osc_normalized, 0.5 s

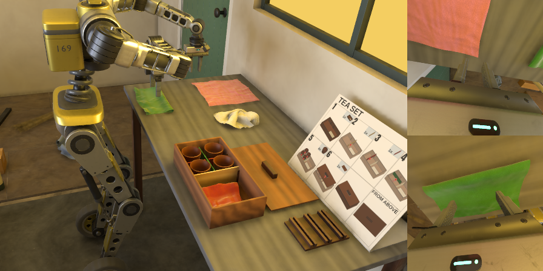R 287 172 57, 0 0 -100, 3 -100 0, 90. L 512 302 82, 0 0 -100, -100 -2 0, 32. Base. Camera -58 -1337 803, 31 79 -53, 94 -32 7

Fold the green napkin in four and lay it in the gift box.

[-0.052, 0.001, -0.214, 0.013, -0.001, -0.014, -0.63, 0.000, 0.000, 0.000, 0.000, 0.000, 0.000, 0.42, 0.000, 0.000, 0.000]
